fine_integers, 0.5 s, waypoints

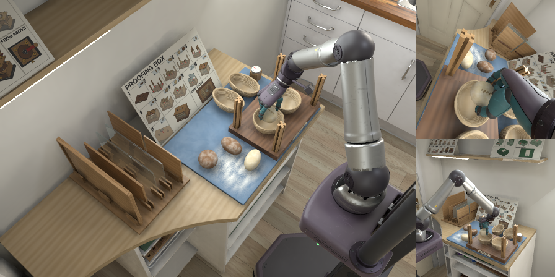R 486 -159 127, 1 -2 -100, 27 96 -2, 39, tips 15 10 124, 15 83 125, 6 45 63, -10 42 56, -22 42 51. Base. Camera 37 675 1283, 39 -42 -82, -74 -67 -1
48561,-15899,12748,4344,30998,-363,3870,1523,1009,12421,1484,8298,12519,623,4460,6309,-1006,4222,5616,-2180,4157,5125,0,0,0

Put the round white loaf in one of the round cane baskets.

48711,-17133,11375,3960,31277,-777,2333,1583,1984,12359,1554,7287,12455,623,4463,6300,-1054,4176,5663,-2142,4156,5123,-11,-15,1
